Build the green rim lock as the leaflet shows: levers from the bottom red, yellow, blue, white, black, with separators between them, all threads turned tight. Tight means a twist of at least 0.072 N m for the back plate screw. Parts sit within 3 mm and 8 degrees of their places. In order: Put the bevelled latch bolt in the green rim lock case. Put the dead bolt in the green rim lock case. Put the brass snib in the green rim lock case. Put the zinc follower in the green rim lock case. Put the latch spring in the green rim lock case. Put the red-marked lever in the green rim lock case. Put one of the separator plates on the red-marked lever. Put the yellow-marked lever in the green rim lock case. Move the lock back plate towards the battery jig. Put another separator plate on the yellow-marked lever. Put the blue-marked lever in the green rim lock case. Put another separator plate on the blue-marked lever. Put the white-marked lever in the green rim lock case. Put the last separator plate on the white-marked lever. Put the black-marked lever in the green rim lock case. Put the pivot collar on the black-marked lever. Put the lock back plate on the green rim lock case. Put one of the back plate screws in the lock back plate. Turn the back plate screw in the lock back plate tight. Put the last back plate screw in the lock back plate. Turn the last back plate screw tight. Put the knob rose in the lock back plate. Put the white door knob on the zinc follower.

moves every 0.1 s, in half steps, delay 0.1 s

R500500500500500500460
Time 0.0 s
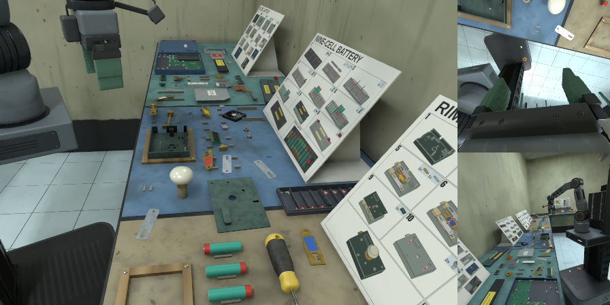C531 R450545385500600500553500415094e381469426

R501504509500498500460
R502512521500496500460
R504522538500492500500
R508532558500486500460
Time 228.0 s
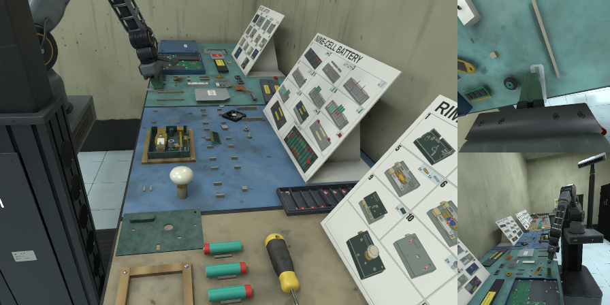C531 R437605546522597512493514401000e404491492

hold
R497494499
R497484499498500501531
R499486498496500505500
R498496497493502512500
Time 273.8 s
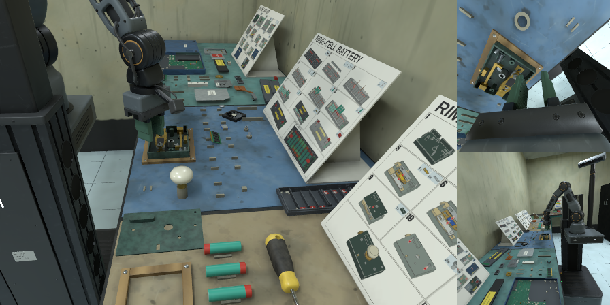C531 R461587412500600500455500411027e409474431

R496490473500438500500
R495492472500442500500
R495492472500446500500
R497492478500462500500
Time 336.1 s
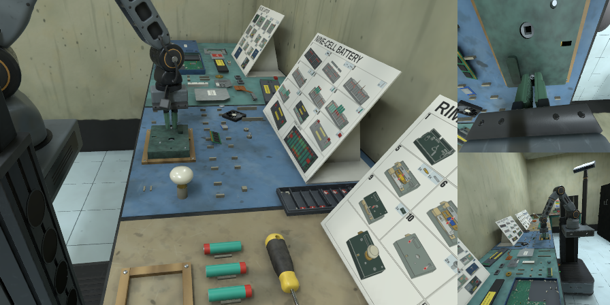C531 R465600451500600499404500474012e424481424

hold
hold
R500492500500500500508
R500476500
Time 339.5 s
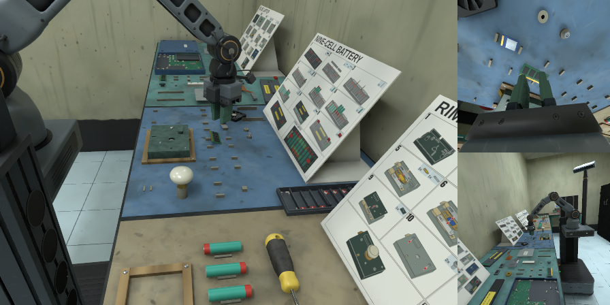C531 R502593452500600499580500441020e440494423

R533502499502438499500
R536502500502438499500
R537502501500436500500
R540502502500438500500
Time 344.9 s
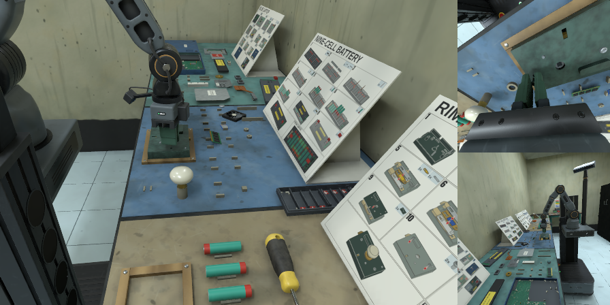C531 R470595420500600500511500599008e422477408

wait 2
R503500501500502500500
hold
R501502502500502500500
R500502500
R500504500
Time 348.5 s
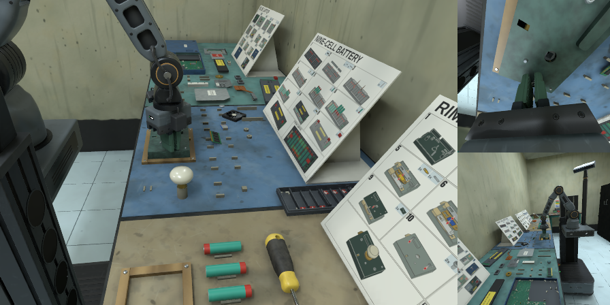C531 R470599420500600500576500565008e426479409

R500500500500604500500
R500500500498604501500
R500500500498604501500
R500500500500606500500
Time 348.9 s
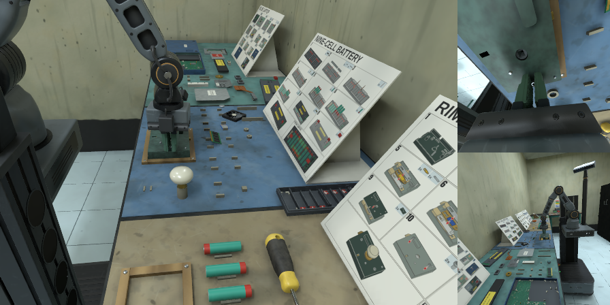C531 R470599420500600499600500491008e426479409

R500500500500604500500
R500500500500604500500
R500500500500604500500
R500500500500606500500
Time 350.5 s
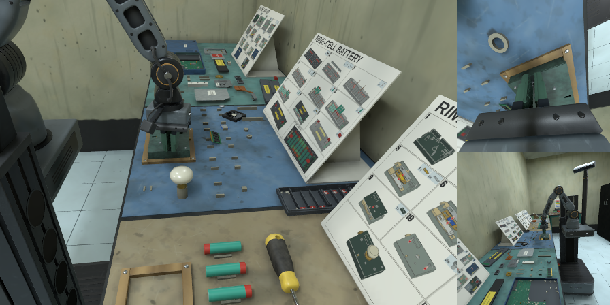C531 R470600420500600500402500518008e426479409

R500498500499604498500
R500498500502598499500
R500498500502560499500
R500498500500522500500
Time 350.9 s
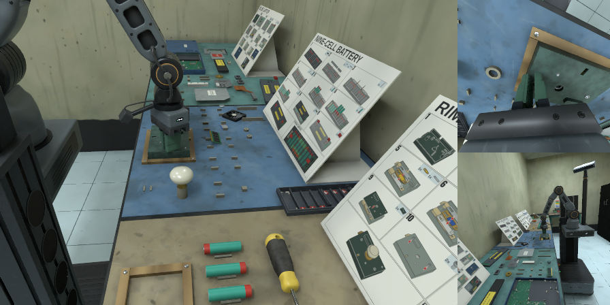C531 R470600420500600500443500582008e426479409

hold
hold
hold
R500496500
hold
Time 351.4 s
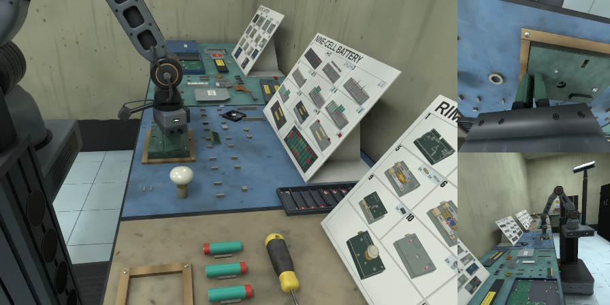C531 R470600420500600500451500587008e426479409

hold
R500496500500500500510
R500496500500500500505
hold
R500496500
R500502500
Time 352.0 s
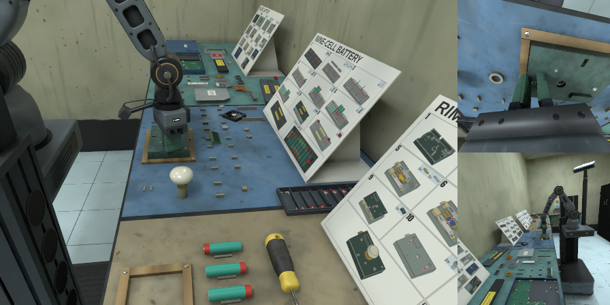C531 R471599420500600500451500587018e425479408

R500506500
R500506500
hold
hold
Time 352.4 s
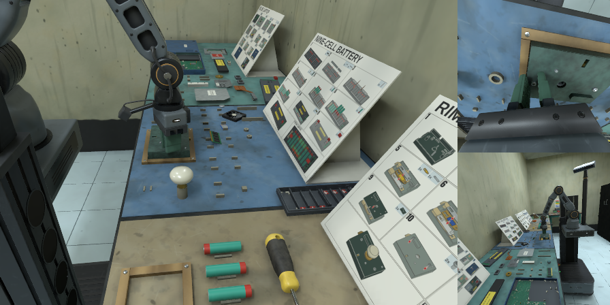C531 R471600420500600500451500587013e426479409

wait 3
R500500500
R500498500500492500500
R498498501500456500500
R498500501500418500500
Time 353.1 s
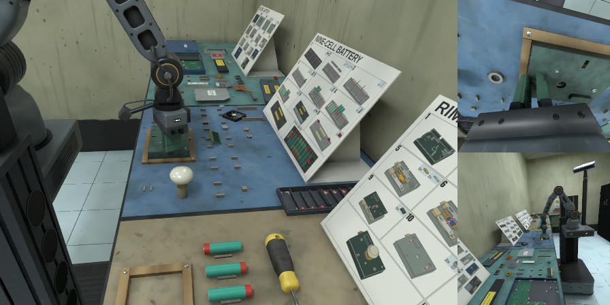C531 R471599420500600500445500583013e426479409

R500500500500400500500
R500500500500396500500
R500500500500396500500
R500500500500398500500
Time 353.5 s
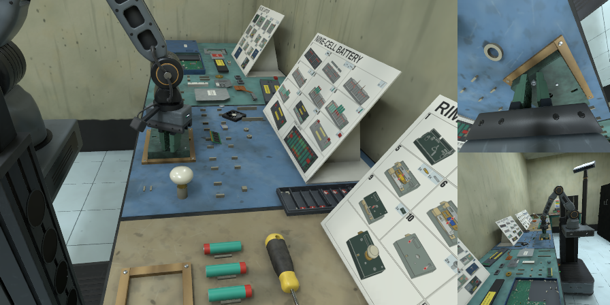C531 R471599420500600500403500523013e426479409

R500500500500398500500
R500500500500396500500
R500500500500396500500
R500500500501396502500
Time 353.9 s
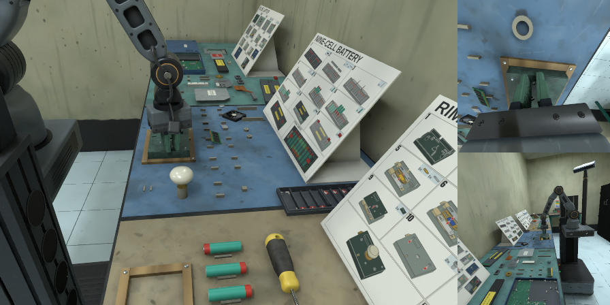C531 R471600420500600500416500446013e426479409

R500500500501396502500
R500500500500396500500
R500500500500396500500
R500500500500398500500
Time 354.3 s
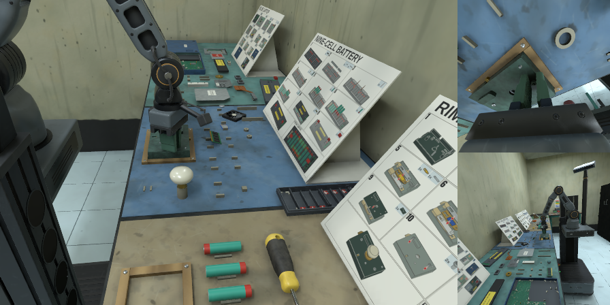C531 R470600420500600500480500402013e426479409

R500500500500398500500
R500500500500398500500
R500500500500398500500
R500500500500396500500
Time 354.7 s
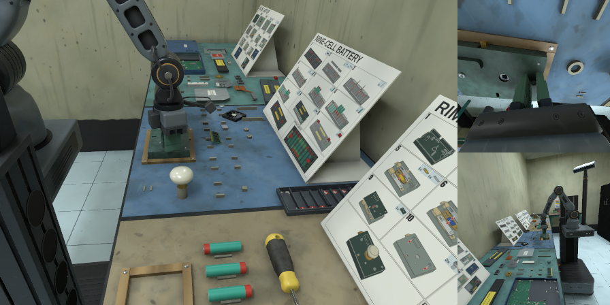C531 R471600420500600500555500417013e426479409

R500500500500396500500
R500498500500396500500
R500498500500396500500
R500500500500398500500
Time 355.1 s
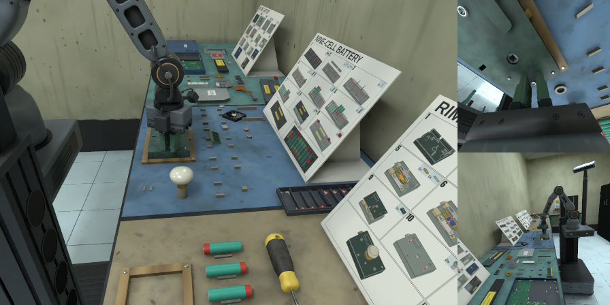C531 R471599420500600500598500481013e426479409

R500500500500396500500
R500500500500396500500
R500500500500398500500
R500500500500406500500
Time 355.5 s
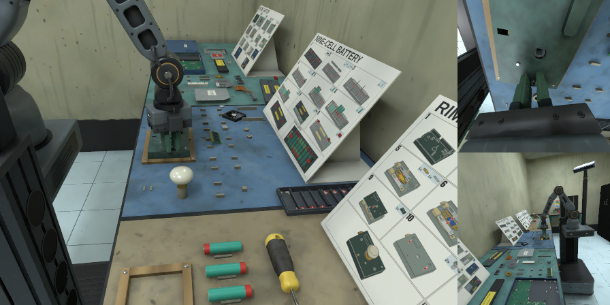C531 R471599420500600499582500557013e426479409

R500500500500442500500
R500500500500478500500
hold
R500500500500502500487
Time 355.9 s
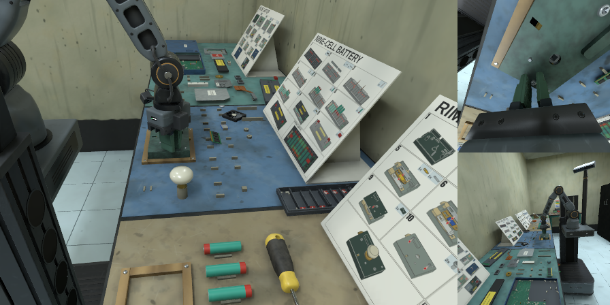C531 R471599420500600499556500583013e426479409

hold
R500500500500500500500
hold
hold
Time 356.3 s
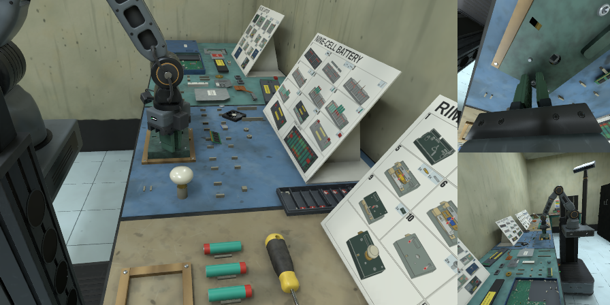C531 R471599420500600499556500583009e426479409

hold
R500500500500508500500
R500500500500544500500
R500500500500584500500
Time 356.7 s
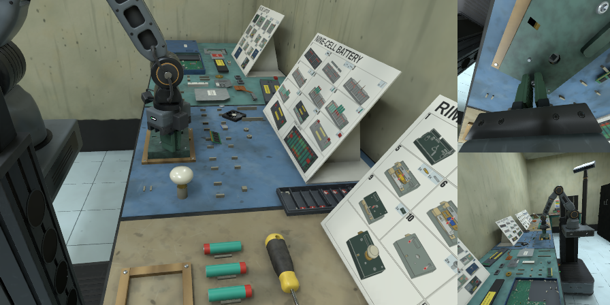C531 R471599420500600499562500578008e426479409

R500500500500600500500
R500500500500602500500
R500500500500602500500
R500500500500602500500
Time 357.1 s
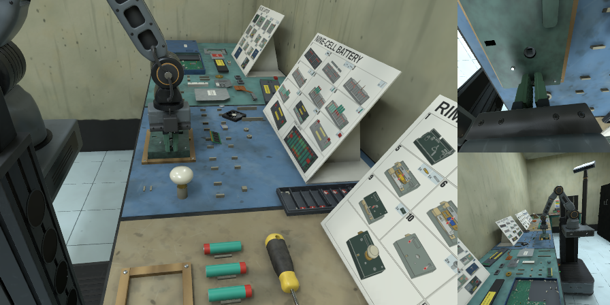C531 R471599420500600499599500514008e426479409

R500500500500602500500
R500500500500604500500
R500500500500604500500
R501500502500604500500
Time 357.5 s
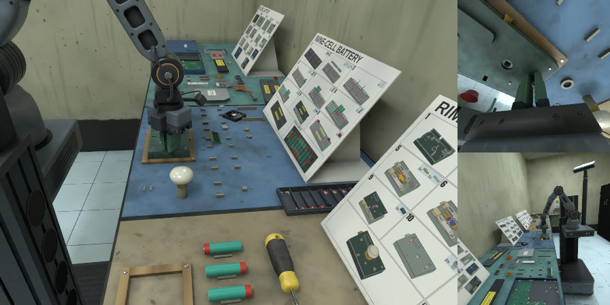C531 R470600420499600500579500439008e426479409

R501500502500604500500
R501500502500602500500
R500500500500602500500
R500500500499602498500
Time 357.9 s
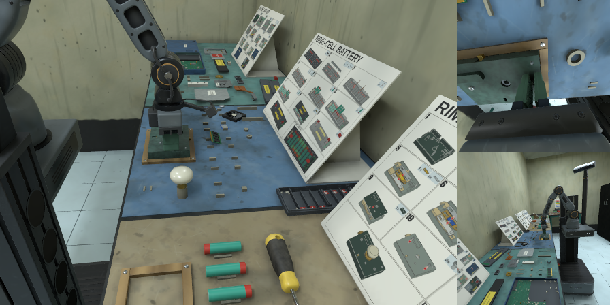C531 R470600420499600500512500401008e426479409

R500500500499602498500
R500500500500602500500
R500500500500604500500
R500498500500604500500
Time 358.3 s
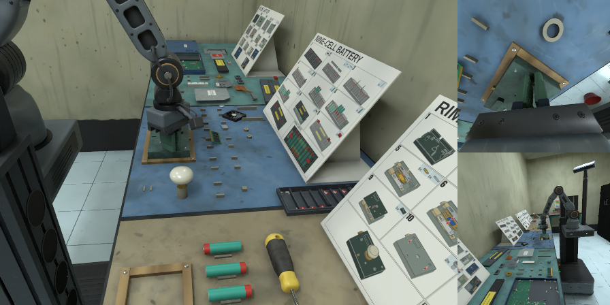C531 R470600420500600500437500422008e426479409

R500498500500602500500
R500498500500602500500
R500498500500604500500
R500498500500602500500
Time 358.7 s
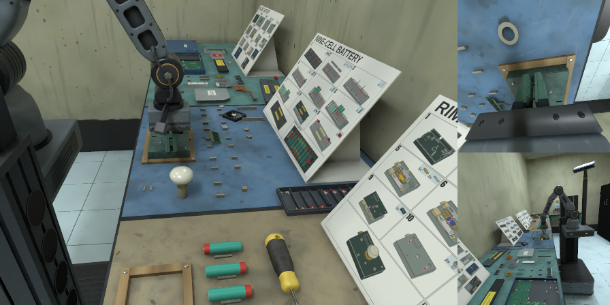C531 R470600420500600500400500491008e426479409

R500498500499602498500
R500498500499604498500
R500498500500604500500
R500498500500596500500
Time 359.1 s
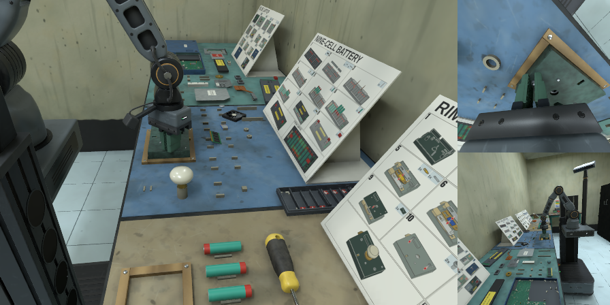C531 R471600420500600500423500564008e426479409

R500498500500560500500
R500498500500520500500
hold
hold
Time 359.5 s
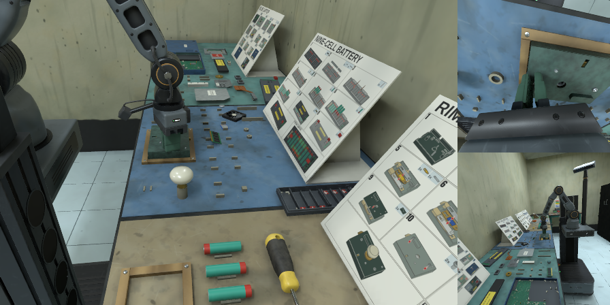C531 R471600420500600500451500587008e426479409

hold
hold
hold
R500496500
hold
hold
R500496500500500500510
R500496500500500500505
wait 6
R500500500500476500500
R500502500500434500500
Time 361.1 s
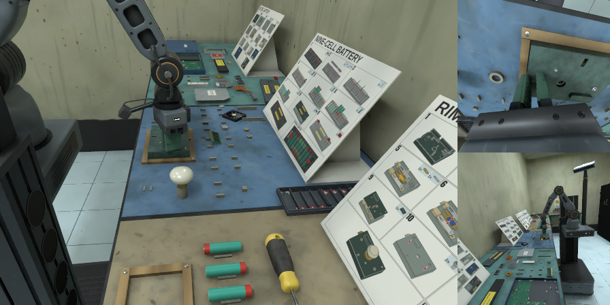C531 R471599420500600500451500587013e426479409

R499500498500406500500
R499500498500398500500
R500500500500398500500
R500500500500396500500
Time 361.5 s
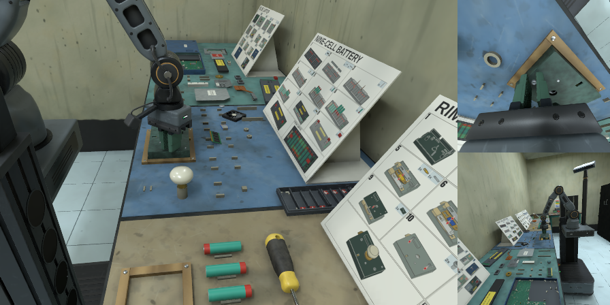C531 R471599420500600500409500542013e426479409

R500500500500398500500
R500500500501398502500
R500500500501396502500
R500500500500396500500
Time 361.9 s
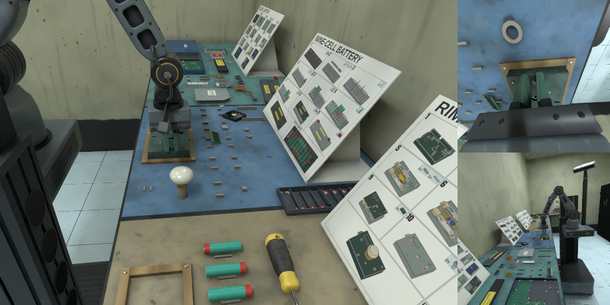C531 R471599420500600500406500465013e426479408

R500500500500396500500
R500500500500398500500
R500500500500398500500
R500500500500398500500
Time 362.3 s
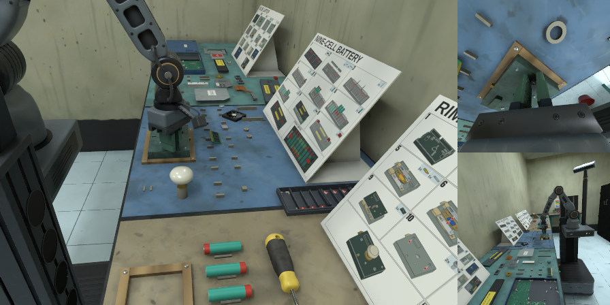C531 R471599420500600500460500408013e426479409

R500500500500398500500
R500500500500398500500
R500500500500398500500
R500500500500396500500
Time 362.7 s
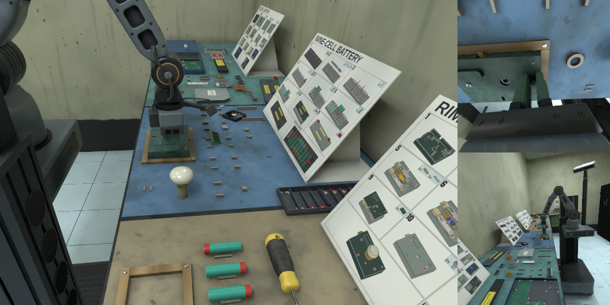C531 R471599420500600500537500407013e426479409

R500500500500396500500
R500500500500398500500
R500498500500396500500
R500498500500396500500
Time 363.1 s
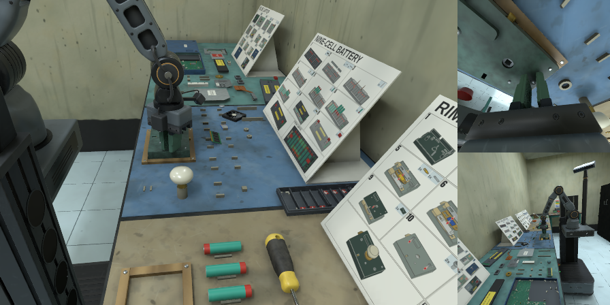C531 R471599420500600500592500462013e426479409

R500500500500396500500
R500500500500396500500
R500500500500396500500
R500500500500398500500
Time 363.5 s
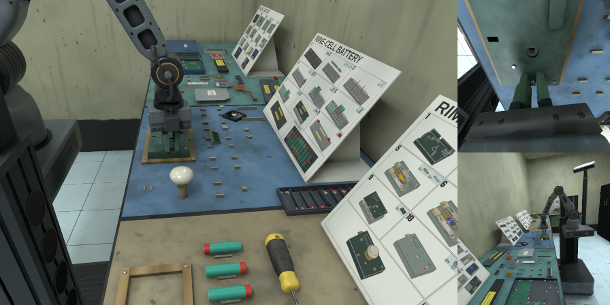C531 R471599420500600500592500540013e426479409

R500500500500420500500
R500500500500464500500
hold
hold
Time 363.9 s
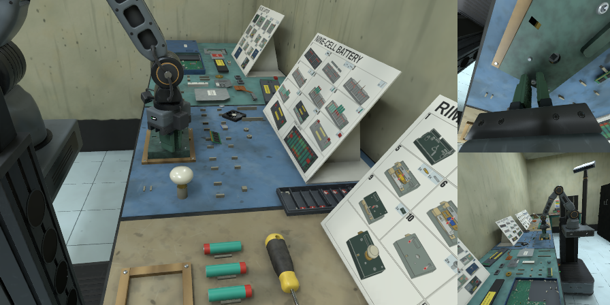C531 R471599420500600500556500583013e426479409

R500500500500500500487
hold
hold
hold
hold
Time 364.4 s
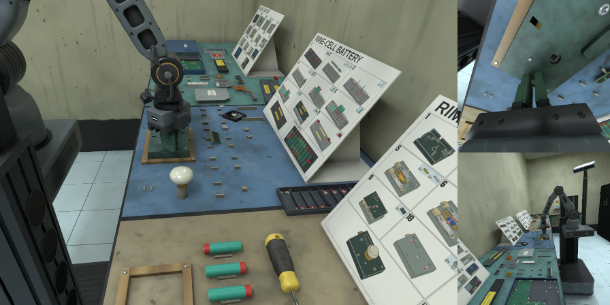C531 R471599420500600500556500583008e426479409

hold
R500500500500524500500
R500500500500566500500
R500500500500594500500
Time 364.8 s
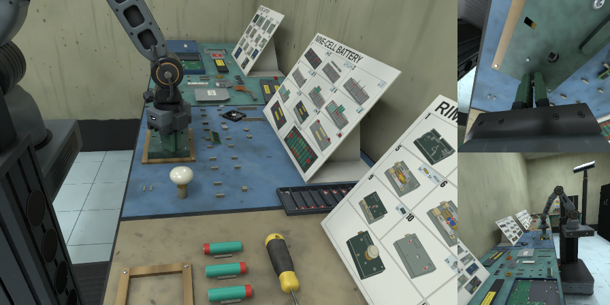C531 R471599420500600500568500574008e426479409

R500500500500602500500
R500500500500604500500
R500500500500604500500
R501500502500602500500
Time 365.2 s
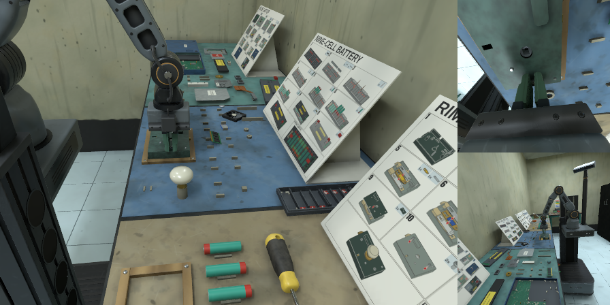C531 R471599420500600500600500504008e426479409

R501500502500602500500
R501500502500602500500
R501500502500604500500
R501500502500604500500
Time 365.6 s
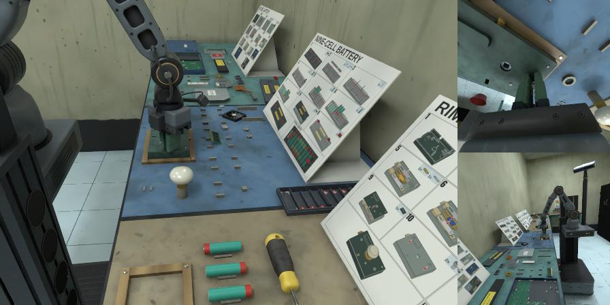C531 R470599420499600500573500432008e426479409

R503500501500602500500
R503500501500602500500
R503500501499602498500
R503500501499606498500
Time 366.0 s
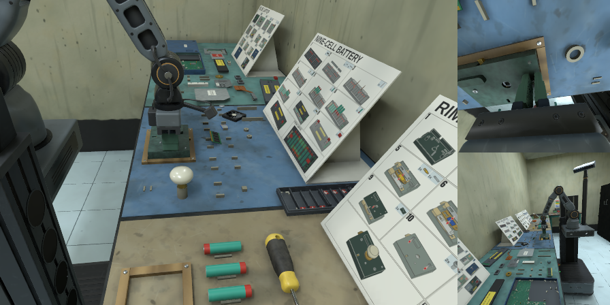C531 R470599420499600500503500400008e426479409

R502500499499604498500
R502500499502602499500
R502500499502604499500
R502498499500604500500
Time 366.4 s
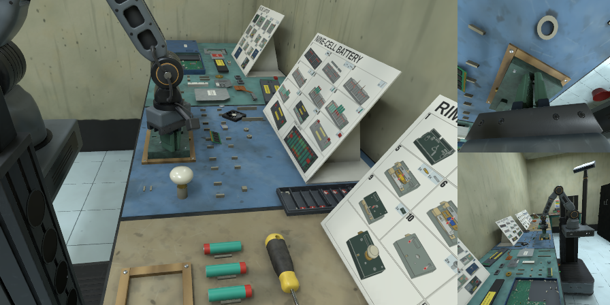C531 R470599420500600501430500429008e426479409

R502498499497602499500
R502498499499602498500
R502498499500602500500
R502498499500604500500
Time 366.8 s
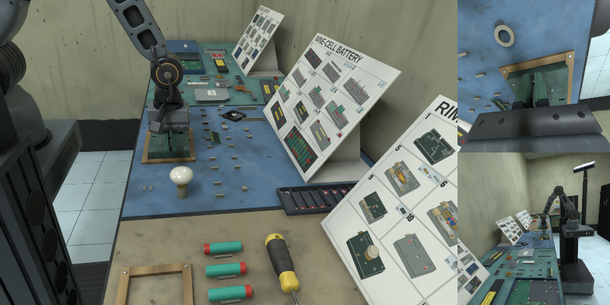C531 R471599420500600500400500500008e426479409

R501498497500604500500
R501498497499602498500
R499498498499602498500
R500498500500578500500
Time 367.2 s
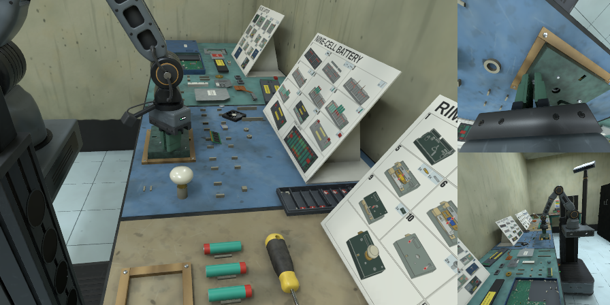C531 R471599420501600500430500572008e426479409

R500498500500536500500
R500498500500510500500
hold
hold
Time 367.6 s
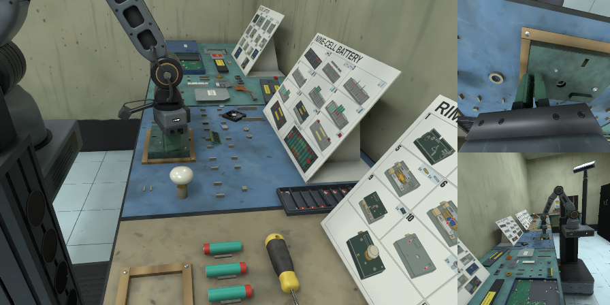C531 R471599420501600500452500587008e426479409

R500498500500500500510
R500498500500500500505
hold
hold
hold
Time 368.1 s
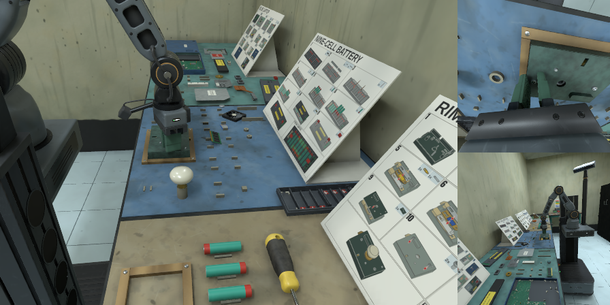C531 R471599420501600500452500587018e426479409

hold
hold
hold
R500500500500476500500
R500500500500434500500
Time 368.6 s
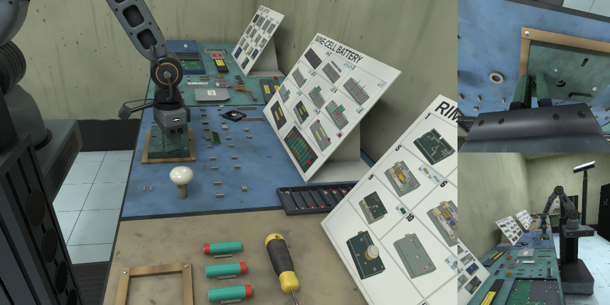C531 R471599420501600500451500587013e425479408

R500500500500406500500
R500500500500398500500
R500500500500396500500
R499500498500396500500
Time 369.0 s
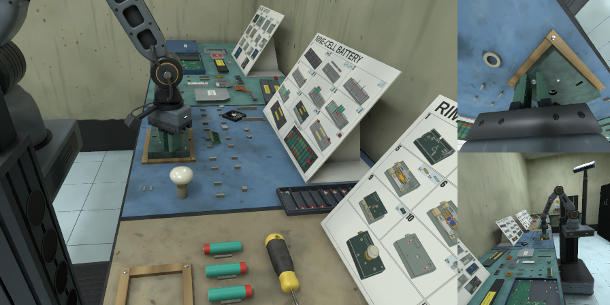C531 R471599420500600500409500542013e426479408

R499500498500396500500
R500500500500396500500
R500500500500398500500
R500500500500396500500
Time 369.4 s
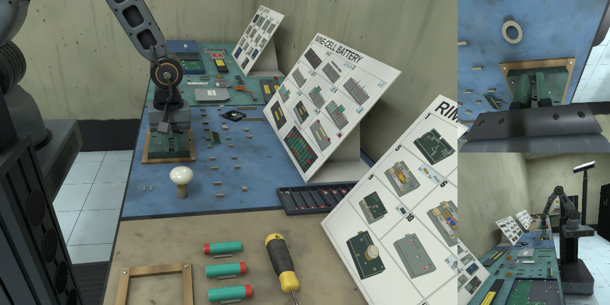C531 R471599420500600501407500464013e426479408

R500500500500398500500
R500500500500398500500
R500500500500396500500
R500500500500396500500
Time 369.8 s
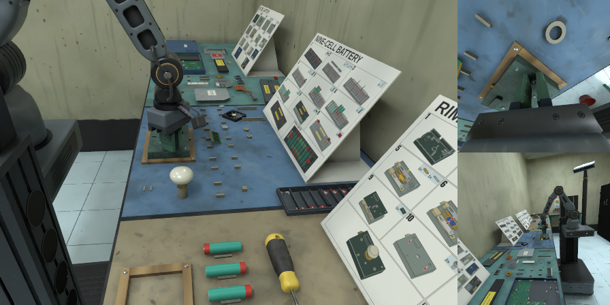C531 R471599420500600500460500408013e426479408

R500500500500398500500
R500500500500396500500
R500500500500396500500
R500500500500396500500
